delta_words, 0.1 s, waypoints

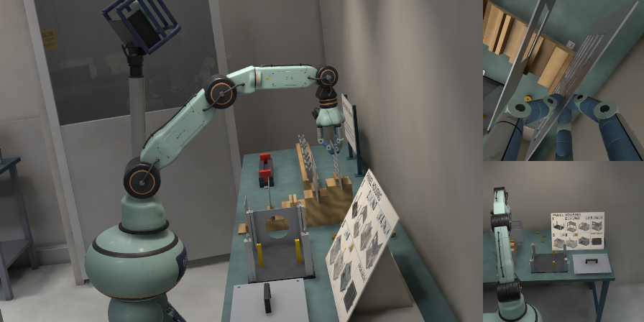R 245 530 2092, 3 100 0, 100 -3 -4, 0, tips 0 -8 146, 6 4 145, -5 4 146. Base. Camera 1636, -3 24 97, 99 13 0

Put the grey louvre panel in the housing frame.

R up 50 ccw 1 tipright 1 open 15t500518489i479487483m521487482 B500500500
